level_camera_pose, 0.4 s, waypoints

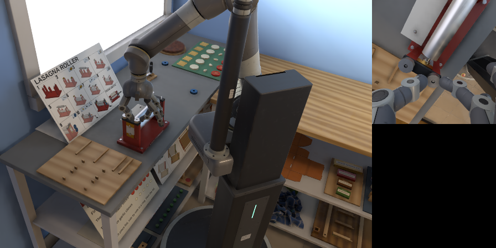R -128 840 1102, -3 100 0, 100 3 5, 18, tips 0 -23 175, 30 95 176, 0 19 177, -30 95 176. Base. Camera 1870, 5 62 79, 100 -8 0
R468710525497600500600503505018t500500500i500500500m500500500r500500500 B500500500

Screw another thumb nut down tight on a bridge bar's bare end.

R468710525498600500600502509003t500507498m500489496r500501500
